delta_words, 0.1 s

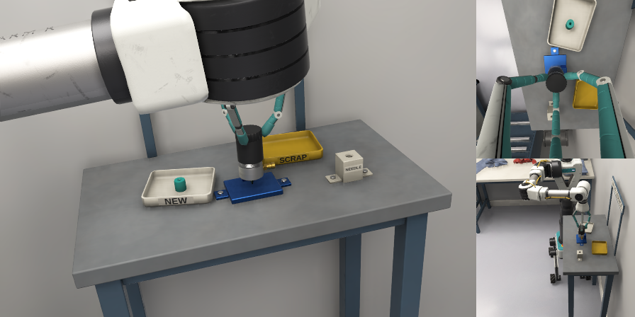R -14 335 757, 0 100 0, 34 0 94, 37, tips 0 -23 198, 22 13 199, -21 14 199. Camera 1294, -4 45 89, 100 9 0

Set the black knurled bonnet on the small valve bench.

R left 1 tipaway 0 close 15t500527490i462479483m539478482
